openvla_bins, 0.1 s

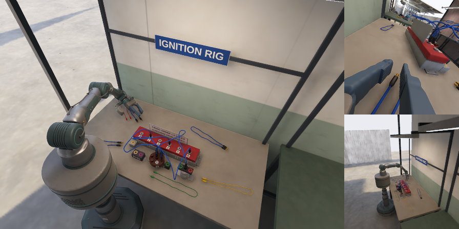R -272 1 1559, 72 69 -13, -60 51 -62, 23. Base. Camera 1179, 2 -70 -71

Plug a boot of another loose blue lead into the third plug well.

127 134 134 127 133 133 64 128 128 128
